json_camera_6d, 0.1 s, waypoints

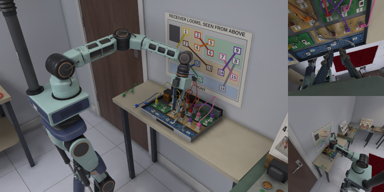R 174 64 1495, -14 93 34, 66 34 -67, 24. Base. Camera 991, -6 -84 -55
{"arm": {"position": [0.174, 0.064, 1.495], "rotation": [0.737, -0.126, 0.665, 0.661, 0.343, -0.668], "gripper": 0.024}, "base": [0.000, 0.000, 0.000]}

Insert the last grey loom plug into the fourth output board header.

{"arm": {"position": [0.176, 0.088, 1.508], "rotation": [0.733, -0.124, 0.669, 0.666, 0.335, -0.667], "gripper": 0.024}, "base": [0.000, 0.000, 0.000]}
